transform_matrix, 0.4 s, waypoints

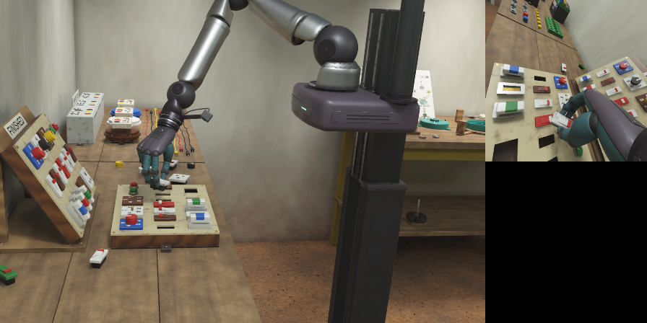R 512 24 107, 0 0 -100, 62 79 0, 19, tips 15 29 124, 24 62 126, 7 64 125, -10 43 56, -22 42 51. Base. Camera 549 1355 559, -18 -94 -28, -98 17 6
matrix: -0.787 0.618 0.000 0.512 0.618 0.787 0.000 0.024 0.000 0.000 -1.000 0.107; gripper: 0.019; thumb: 0.015 0.029 0.124; index: 0.024 0.062 0.126; middle: 0.007 0.064 0.125; ring: -0.010 0.043 0.056; little: -0.022 0.042 0.051
base: 0.000 0.000 0.000

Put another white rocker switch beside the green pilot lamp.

matrix: -0.956 0.292 -0.004 0.503 0.292 0.956 0.002 -0.024 0.005 0.000 -1.000 0.098; gripper: 0.004; thumb: 0.017 0.046 0.119; index: 0.022 0.052 0.123; middle: 0.006 0.058 0.122; little: -0.021 0.041 0.051
